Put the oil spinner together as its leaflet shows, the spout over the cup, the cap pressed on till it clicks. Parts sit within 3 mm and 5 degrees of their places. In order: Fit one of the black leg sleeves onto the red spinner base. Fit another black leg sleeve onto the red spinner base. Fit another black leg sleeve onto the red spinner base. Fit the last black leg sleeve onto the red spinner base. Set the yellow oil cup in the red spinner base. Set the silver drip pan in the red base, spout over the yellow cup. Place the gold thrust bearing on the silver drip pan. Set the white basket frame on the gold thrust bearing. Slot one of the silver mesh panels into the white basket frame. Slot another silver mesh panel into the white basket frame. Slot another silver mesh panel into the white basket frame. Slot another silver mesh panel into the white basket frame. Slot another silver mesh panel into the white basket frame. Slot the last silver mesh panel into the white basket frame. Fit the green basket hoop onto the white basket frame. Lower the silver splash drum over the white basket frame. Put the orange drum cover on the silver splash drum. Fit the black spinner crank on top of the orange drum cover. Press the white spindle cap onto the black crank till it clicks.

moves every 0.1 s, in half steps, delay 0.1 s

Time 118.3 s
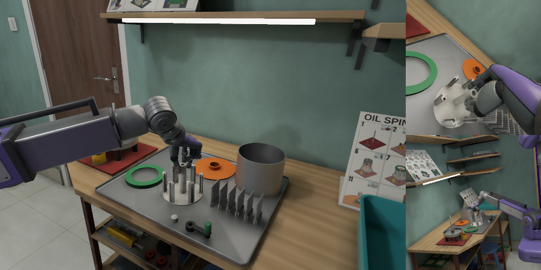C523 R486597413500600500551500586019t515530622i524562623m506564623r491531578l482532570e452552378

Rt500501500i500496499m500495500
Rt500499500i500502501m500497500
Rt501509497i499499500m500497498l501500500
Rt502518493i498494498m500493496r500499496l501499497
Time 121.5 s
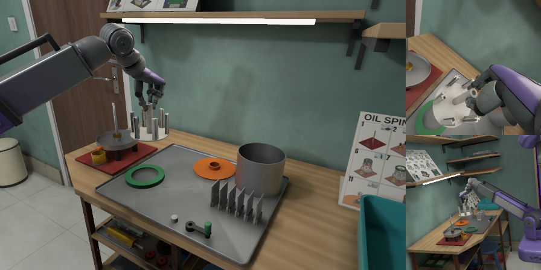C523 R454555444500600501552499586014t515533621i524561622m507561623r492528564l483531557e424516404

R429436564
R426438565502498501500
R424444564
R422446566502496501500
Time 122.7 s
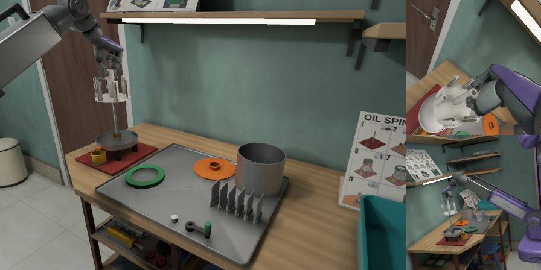C523 R416539476501600502548498588014t515533621i524561622m507561623r492528564l483531557e394502431

hold
R499500497502500501500
R501498498
hold
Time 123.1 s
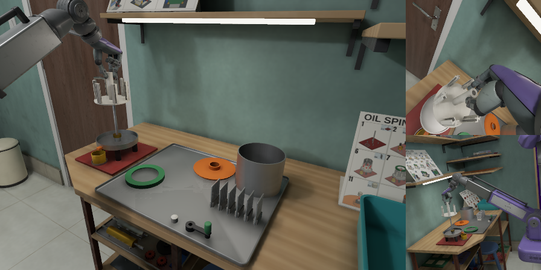C523 R415540477500600502547498588014t515533621i524561622m507561623r492528564l483531557e393504431

hold
hold
hold
R501496496
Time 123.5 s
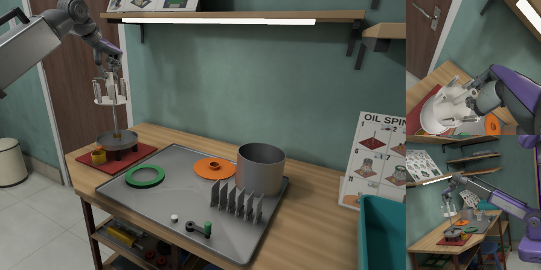C523 R415540477500600502547498588014t515533621i524561622m507561623r492528564l483531557e394504431

hold
hold
hold
R501500496498500499500t503520492m498488494
R501502496496502499500
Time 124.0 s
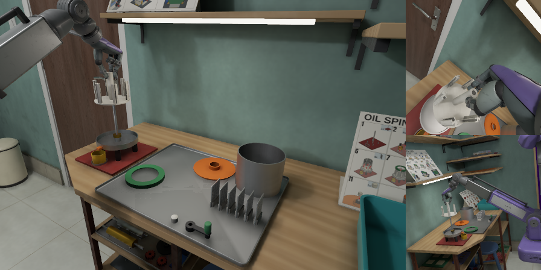C523 R415540476501600502547498588013t515533621i523561622m506561622r492528564l483531557e394504431

R503506499496502499500
R501508498t502520492m500490495
R501510498
R499508497
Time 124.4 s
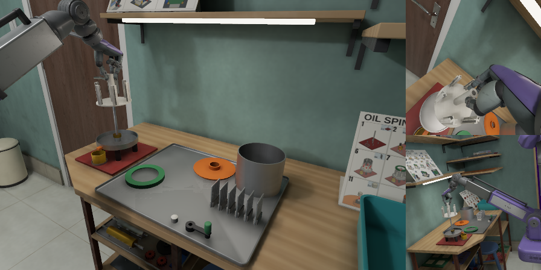C523 R416542476501600500548499588013t516533621i523562622m505560622r492528564l483531557e393505432

R501508498
R501498498
R501496498
hold
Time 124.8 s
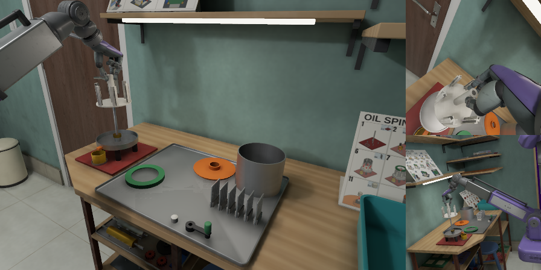C523 R416542476501600500548499588013t516533621i523562622m505560622r492528564l483531557e393505432

Rt500520492m500491496
hold
hold
R501494498500498500500
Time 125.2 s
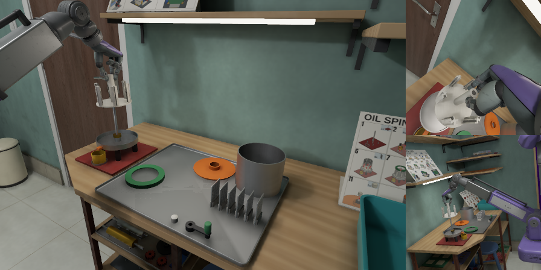C523 R416542476501600500548499588013t514533621i523562622m505561622r492528564l483531557e393505432

R501490498499494502500
R501488496500488506500
R501490496501484509500
R503492499
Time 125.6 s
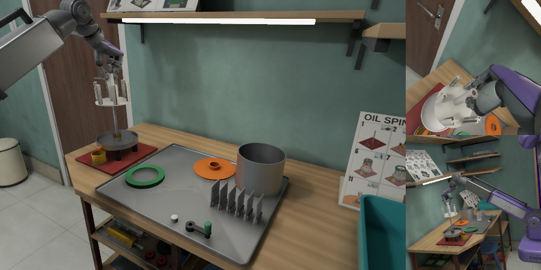C523 R416541476497600500541501591013t514533621i523562622m505561622r492528564l483531557e396504431

R501494498501494503500
hold
R499498496500500500500
hold
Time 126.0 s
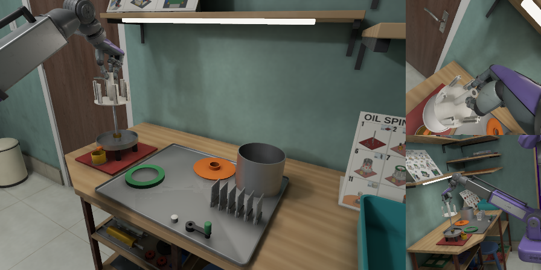C523 R416541476497600500540501592013t514533621i523562622m505561622r492528564l483531557e398503431

R501498498
R501498498500502500500
R499502497501506498500
R499504497501508498500
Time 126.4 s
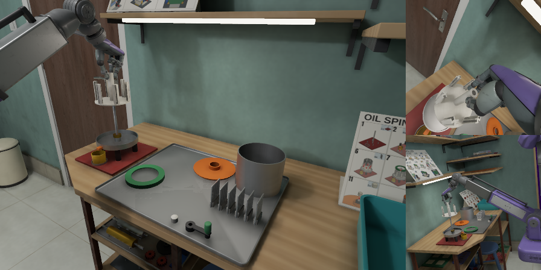C523 R415541476497600500542501591013t514533621i523562622m505561622r492528564l483531557e397504431

R499506497501506498500
R501508496
R501510496
R501508496
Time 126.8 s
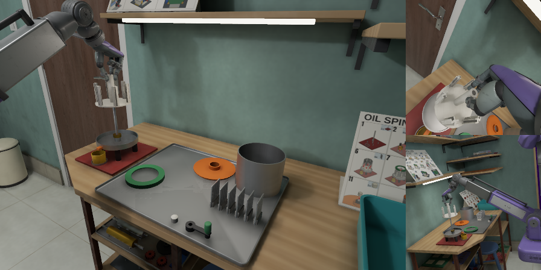C523 R416543476498600501544500590013t514533621i523562622m505561622r492528564l483531557e396506431

R501506498
R499504497
hold
hold
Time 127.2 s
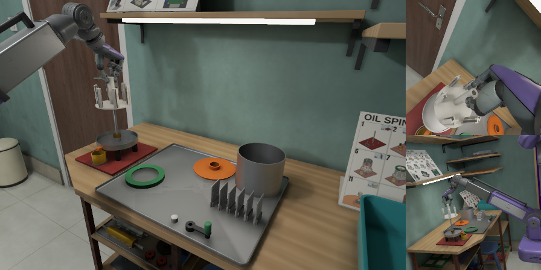C523 R415544476498600501544500590013t514533621i523562622m505561622r492528564l483531557e396507431

hold
R501510498
R501526498
R501546498
R501556496
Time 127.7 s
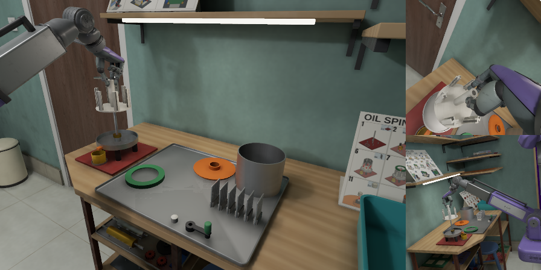C523 R415549476498600501544500590013t514533621i523562622m505561622r492528564l483531557e396511431

R501566496
R499566496
R499566497
R499564497t500519492i499489497m501490496
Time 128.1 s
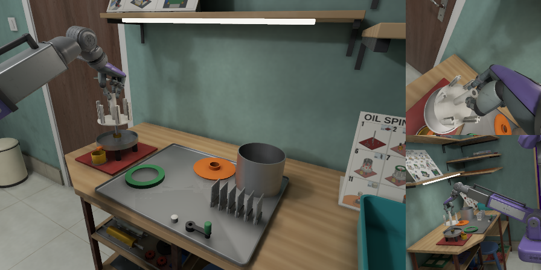C523 R415565476498600500544500590013t514533621i523562622m505561622r492528564l483531557e395523430

R501562498
R501554498
R501534498
R499518496
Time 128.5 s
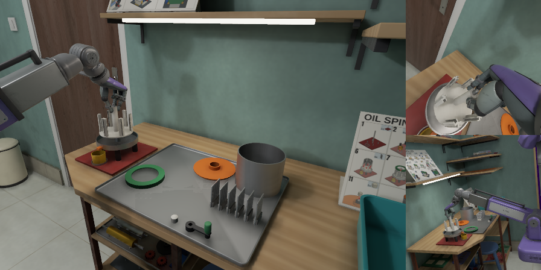C523 R415574476498600501544500590013t513533621i524560622m507562623r492528564l483531557e395533430

R499504496t503520493i498491498
hold
R501498498
hold
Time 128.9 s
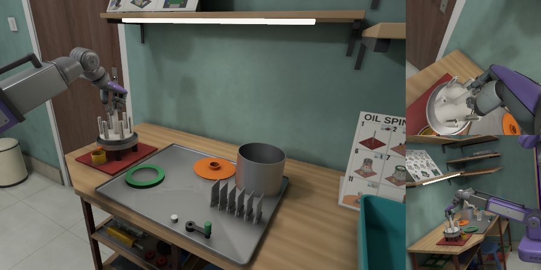C523 R415575476498600501544500590013t513533622i524560622m507562623r492528564l483531557e395533429

hold
Rt502510497i499496499m499494498r500500499
Rt500501500i500501500m500501500r500500499
Rt500499500r499500500
Rr499500500
Rt500499500i500501500m500501500r500500499
Rr500500499
R501496498t500495500i500505501m500505500r500500501l500500501
R501490498t501494500i499508501m500506500r500500503l500500502
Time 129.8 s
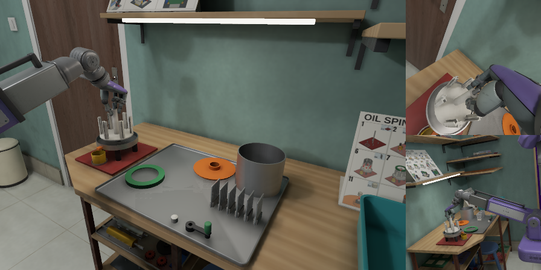C523 R415575476498600501544500590021t513529622i525564623m507565623r492528565l483531557e395533430

R501476498t502496500i499506500m500504500r500502506l500500508
R499464497r500502506l500501510
R499460497r500501504l499501506
R501468498r499501503
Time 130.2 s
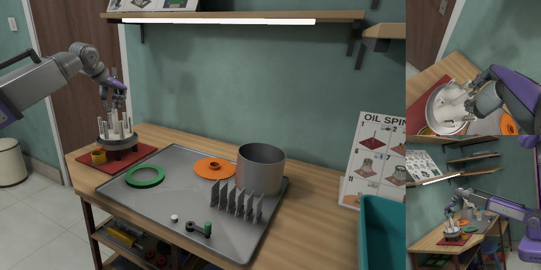C523 R415568476498600501544500590030t515525622i524570623m507569623r492530573l482532565e395529430

R501480498r499501503l500501502
Rl500501503
Rr500501503
hold
Rr500500502l500500501
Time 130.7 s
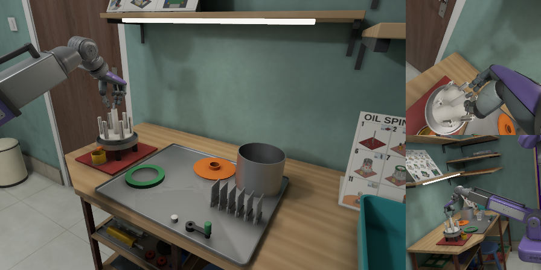C523 R415567476498600501544500590030t515525622i524570623m507569623r491532577l482533568e395527430

R503494497500502500500t500504500i500496500m499496500l501500503
R509486493t500505500i500495500m499495500
R522480485499508502500t500505500i500494500m500495500
R544478471499516502500t500505500i500494500m500495500
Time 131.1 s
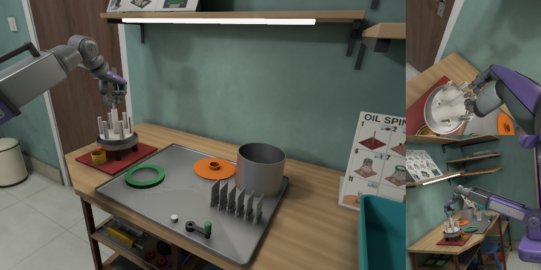C523 R418565475497600500547501588019t515530622i524564623m506564623r491532579l482532570e396525429

R568484458499524502500t500504500
R588494444499532502500t501505498i500497499m500497499r500500498l500500499
R599508436499536504500t500501500i500499500m500499500r500500499l500500501
R601516432499538504500t500503499i500498500m500498499l500500501
